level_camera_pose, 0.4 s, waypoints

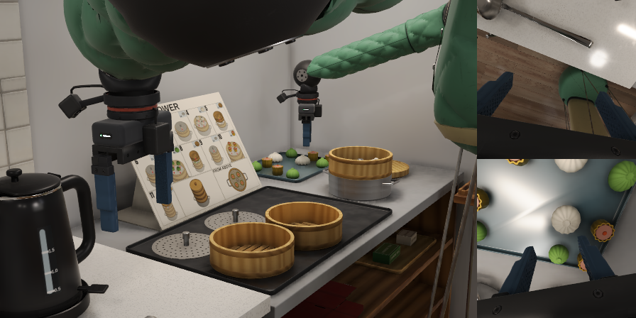R 210 442 1974, 0 100 -2, 17 2 98, 56. L -135 264 796, 0 100 0, 45 0 89, 110. Base. Camera 529, 0 25 97, 100 1 0
R552610743500600498517502598056 L466566449500600500545500589110 B500500500

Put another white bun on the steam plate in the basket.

R550619749500600500519500598056 B500501500
